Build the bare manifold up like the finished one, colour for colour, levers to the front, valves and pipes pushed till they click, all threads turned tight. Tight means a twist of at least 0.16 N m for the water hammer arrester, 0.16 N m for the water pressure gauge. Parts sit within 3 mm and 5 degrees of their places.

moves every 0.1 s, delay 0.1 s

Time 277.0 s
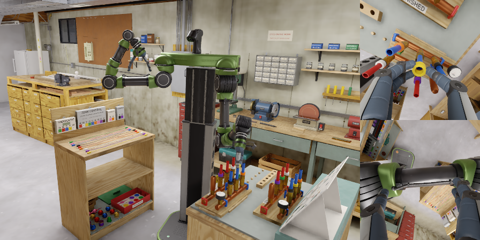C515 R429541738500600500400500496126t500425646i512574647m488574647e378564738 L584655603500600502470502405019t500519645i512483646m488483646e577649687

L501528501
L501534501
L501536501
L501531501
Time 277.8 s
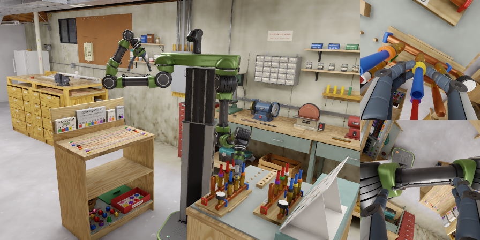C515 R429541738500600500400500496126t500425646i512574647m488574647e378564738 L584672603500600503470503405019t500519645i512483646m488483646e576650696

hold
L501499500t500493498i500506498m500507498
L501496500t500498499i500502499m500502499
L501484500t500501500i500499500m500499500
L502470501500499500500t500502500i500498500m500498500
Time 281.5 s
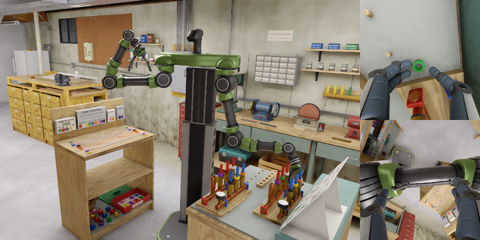C515 R429541738500600500400500496126t500425646i512574647m488574647e378564738 L679702631500600500546500411036t500527645i512474646m488474647e595647689

hold
L500508501t500496500i500504500m500504500
L500515501t500488500i500512500m500512500
L500515501t500497500i500502500m500502500
Lt500498500i500502500m500502500
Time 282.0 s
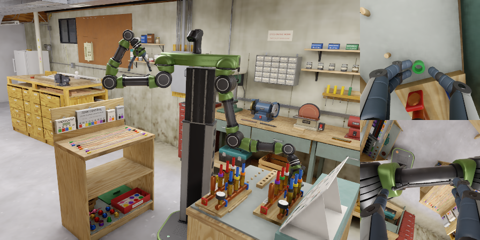C515 R429541738500600500400500496126t500425646i512574647m488574647e378564738 L679705632500600500546500411029t500524645i512477647m488477647e595647689

Lt500499500i500502500m500502500
Lt500494499i500505499m500505499
Lt500490497i500508498m500508498
L500498501t500489496i500508497m500509497
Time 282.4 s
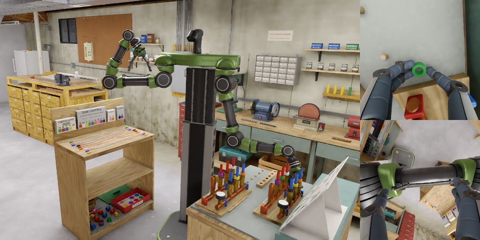C515 R429541738500600500400500496126t500425646i512574647m488574647e378564738 L679707631500600500546500411021t500520645i512481647m488481647e595647689

L500486501
L501472501i500508497m500509497
L501461501i500508498
L501456501
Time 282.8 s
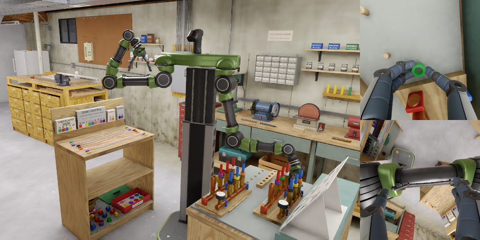C515 R429541738500600500400500496126t500425646i512574647m488574647e378564738 L679703632500600500546500411018t500517644i512482646m488482646e595647689

L500449501
L500442501
L499436501500504501500
L496434501500510501500
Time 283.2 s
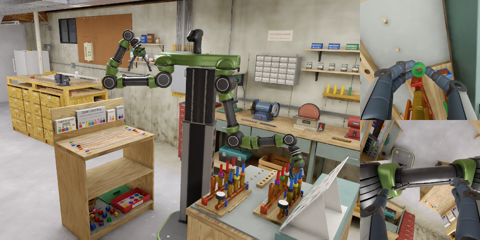C515 R429541738500600500400500496126t500425646i512574647m488574647e378564738 L679685632501600500546500411018t500517644i512483646m488482646e596647688

L485437503500516501500
L472444505500520501500
L456458507500522500500
L444472507500524500500
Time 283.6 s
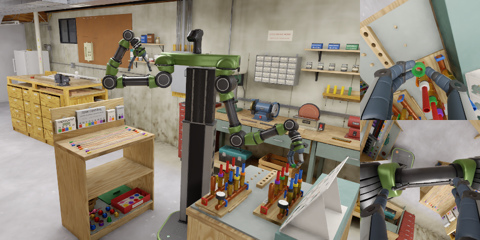C515 R429541738500600500400500496126t500425646i512574647m488574647e378564738 L674664632500600500532500405017t500517644i512483646m488482646e600646686

L436484507500524501500
L433491505500524501500
L432494503500524501500
L432496501500524501500
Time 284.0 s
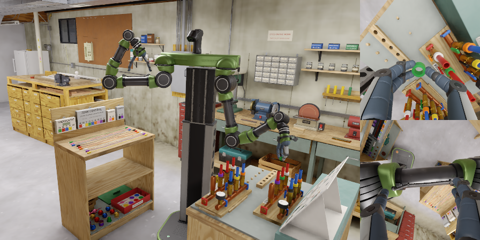C515 R429541738500600500400500496126t500425646i512574647m488574647e378564738 L654655635501600500504500400017t500517644i512483646m488482646e592648690

L432496498500524501500
L432496495501524502500
L433496492501524502500
L433496490500524501500
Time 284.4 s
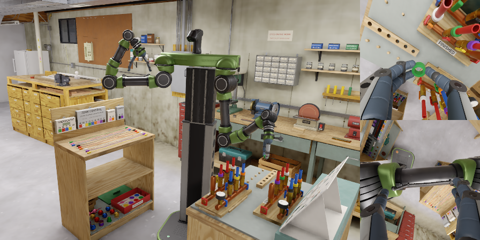C515 R429541738500600500400500496126t500425646i512574647m488574647e378564738 L630654635501600500476500403017t500517644i512483646m488482646e580650696

L434496488500524501500
L433496487500524501500
L434495485500524502500
L435495483500523502500
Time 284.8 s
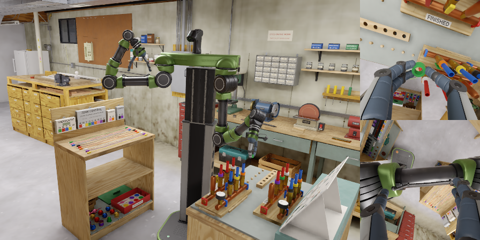C515 R429541738500600500400500496126t500425646i512574647m488574647e378564738 L606652632501600500449501414017t500517644i512483646m488482646e575650700

L436495481500523502500
L438497481500523501500
L448503483499520501500
L461509487499516501500
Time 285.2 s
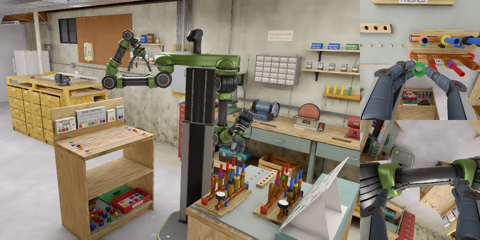C515 R429541738500600500400500496126t500425646i512574647m488574647e378564738 L583650627501600501427501431017t500517644i512483646m488482646e575650700

L478510493
L491508497500504502500
L499504500
hold
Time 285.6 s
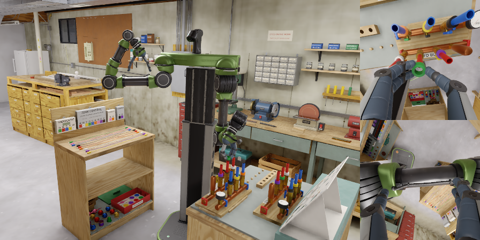C515 R429541738501600500400501496126t500425646i512574647m488574647e378564738 L573653624501600500418501442017t500517644i512483646m488482646e575650700

hold
hold
hold
hold
L501503500500500498500
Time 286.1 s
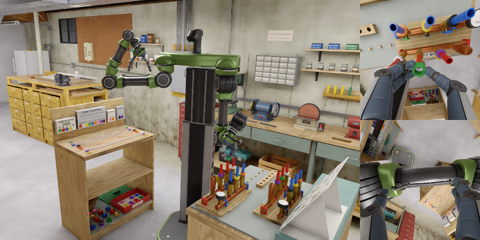C515 R429541738500600500400500496126t500425646i512574647m488574647e378564738 L573653624500600500418500442017t500517644i512483646m488482646e575650701

L502506500501500497500
L501510500501501497500
L501513500
L501521501
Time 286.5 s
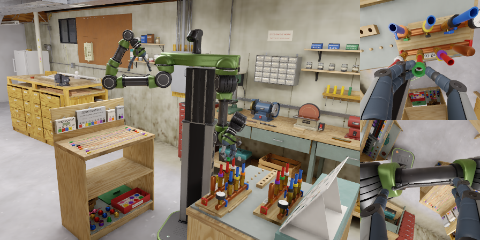C515 R429541738501600500400500496126t500425646i512574647m488574647e378564738 L573655624503600501418503442017t500517644i512483646m488482646e575650701

L502528501
L502534501
L502536501
L501531501
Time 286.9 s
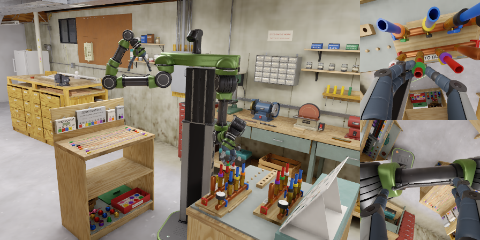C515 R429541738501600500400500496126t500425646i512574647m488574647e378564738 L573664624503600501418503443017t500517644i512483646m488482646e574650707

L501522501
L501512500t500492498i500508497
hold
hold
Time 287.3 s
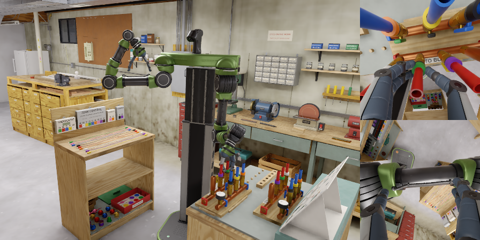C515 R429541738500600500400500496126t500425646i512574647m488574647e378564738 L573672624503600501418503443018t500517644i512483646m488483646e573650711

hold
L502499501t500494498i500506498m500506498
L501497502t500498499i500502499m500502499
L497486505500501500500t500501500i500499500m500499500
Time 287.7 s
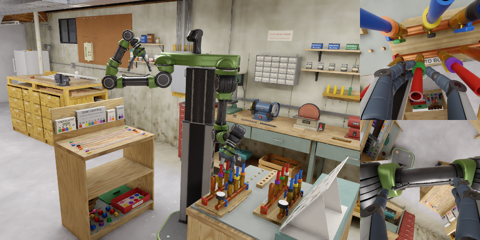C515 R429541738501600500400501496126t500425646i512574647m488574647e378564738 L573673624503600501418503443018t500518645i512483646m488483646e573650711

L491476510500503500500t500502500i500498500m500498500
L477471522500507500500t500503500i500497500m500496500
L463473533500510500500t500504500i500498499m500495500
L451475537500513500500t500506500i500497499m500494500
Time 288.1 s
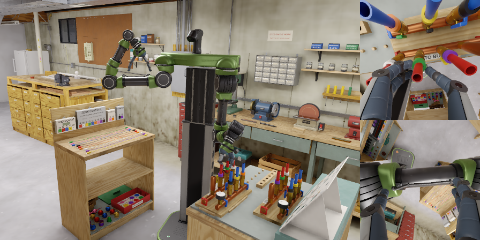C515 R429541738500600500400500496126t500425646i512574647m488574647e378564738 L570666627503600501416503446024t500520645i512477647m488481646e573650712

L446474533500513500500t500506500m500495500
L444472519500513501500
L444470503501513501500
L448470482501514501500
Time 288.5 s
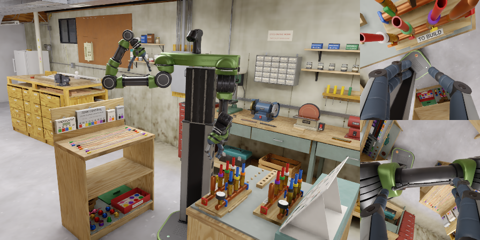C515 R428541739501600500400501496126t500425646i512574647m488574647e378564738 L552657638504600500409504459034t500526645i512475646m488475646e577649716

L454472464501514501500
L463477450500513501500
L471483444500513501500
L481498454500511501500
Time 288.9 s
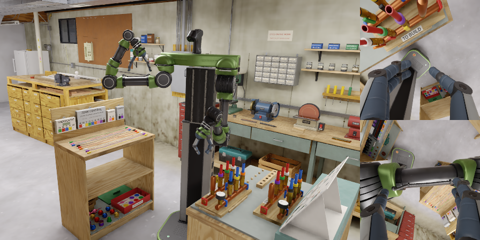C515 R429541738500600500400500496126t500425646i512574647m488574647e378564738 L535648629504600500403504474036t500527645i512474646m488474646e572650693

L489512468500509501500
L496515485
hold
L501502500
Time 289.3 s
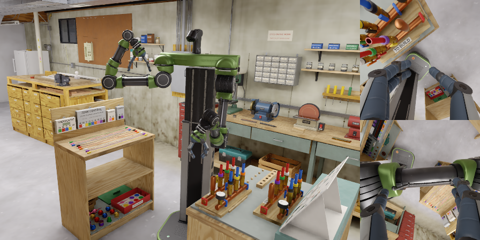C515 R429541738501600500400501496126t500425646i512574647m488574647e378564738 L529650616504600500401504485036t500527645i512474646m488474646e568648681

hold
hold
L501500500
hold
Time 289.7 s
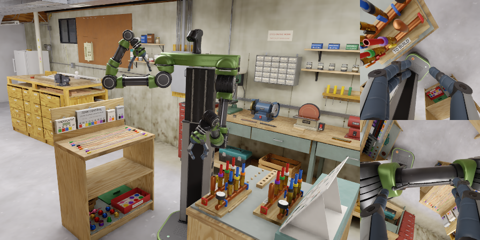C515 R429541738500600500400500496126t500425646i512574647m488574647e378564738 L528650616503600499401503486036t500527645i512474646m488474646e568648681

hold
hold
L502500500
L502500500
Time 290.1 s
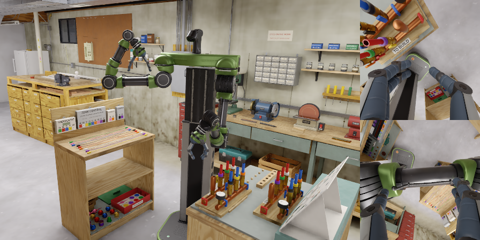C515 R429541738501600500400501496126t500425646i512574647m488574647e378564738 L528650616503600499401503486036t500527645i512474646m488474646e568648681

hold
hold
hold
hold
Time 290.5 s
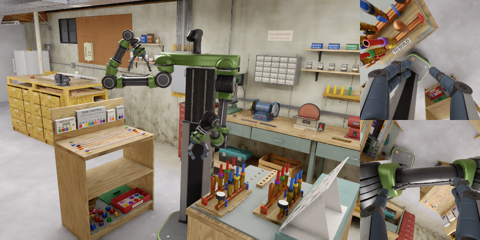C515 R429541738500600500400500496126t500425646i512574647m488574647e378564738 L529650615503600499401503486036t500527645i512474646m488474646e568648681

hold
hold
hold
hold
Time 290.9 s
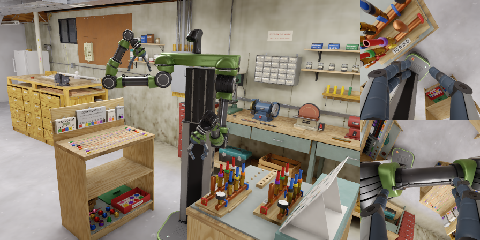C515 R429541738501600500400500496126t500425646i512574647m488574647e378564738 L529650615503600499401503486036t500527645i512474646m488474646e568648681

hold
hold
hold
hold
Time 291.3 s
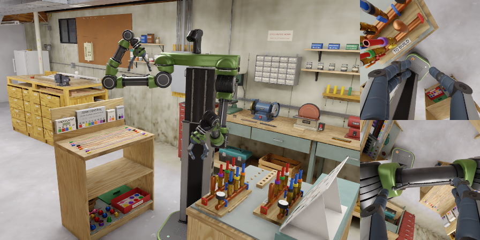C515 R429541738501600500400500496126t500425646i512574647m488574647e378564738 L529650615503600499401503486036t500527645i512474646m488474646e568648681

done
